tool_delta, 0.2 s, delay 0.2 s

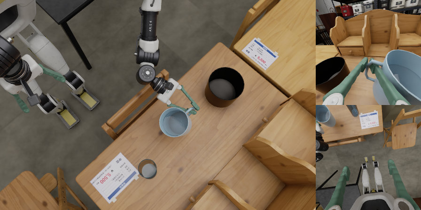R -357 779 276, 0 100 0, -71 0 -70, 124. L 147 1082 306, 81 29 -50, -58 27 -77, 4. Camera 1278, -1 96 29, 100 1 0

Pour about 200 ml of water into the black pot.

R499500500500500500500 L527429503504500501497
